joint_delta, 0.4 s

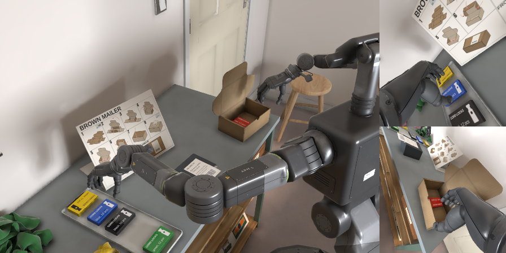R joints 101 52 -99 100 112 -41 -28, 518 -128 911, 7 16 -99, 40 90 17, 61, tips 15 9 125, 22 85 125, 3 84 125, -13 85 122, -28 87 109. L joints 53 92 -55 84 68 -46 20, 446 674 875, -2 21 -98, -94 -34 -5, 61, tips 15 -9 125, 21 -85 126, 4 -84 126, -13 -85 122, -28 -87 109. Torso joints 226. Base. Camera -501 959 1831, 68 -44 -59, -55 -84 0

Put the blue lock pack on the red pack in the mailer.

R500501500500501500499500t500500500i500500500m500500500r500500500l500500500 L494500501456493498520499t500500500i500499500m500499500r500500500l500500500 B500500500
